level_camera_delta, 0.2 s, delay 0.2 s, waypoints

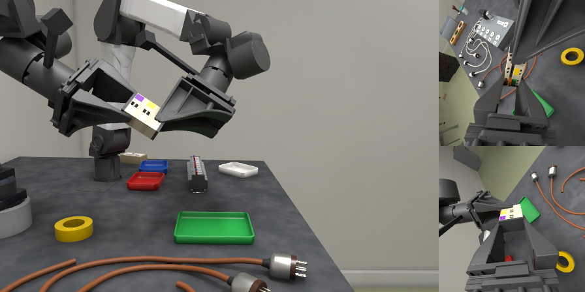R -128 45 490, 85 53 7, -29 57 -77, 39. L -89 66 500, -30 57 -76, -44 62 64, 24. Camera 264, 1 20 98, 100 -3 0

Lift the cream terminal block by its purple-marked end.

R499499500500500500495 L500500500500501499520
